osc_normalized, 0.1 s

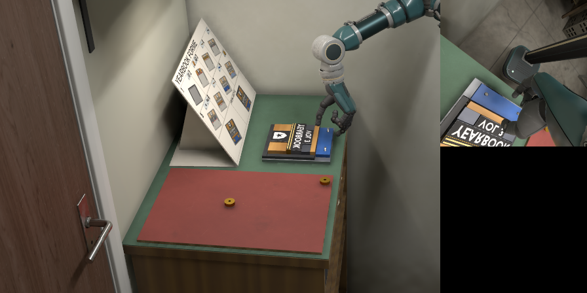R 367 -388 65, 48 7 -87, -86 20 -46, 29, tips 15 17 124, 15 78 125, 6 44 74, -9 40 66, -21 39 60. Base. Camera 476 1349 1096, 9 -85 -52, -99 -6 -9

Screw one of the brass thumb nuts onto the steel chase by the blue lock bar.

[0.000, 0.000, 0.000, 0.000, 0.000, 0.000, 0.38, 0.000, 0.000, 0.000, 0.000, 0.000, 0.000, 0.000, 0.000, 0.000, 0.000, 0.000, 0.000, 0.000, 0.000, 0.000, 0.000, 0.000, 0.000]
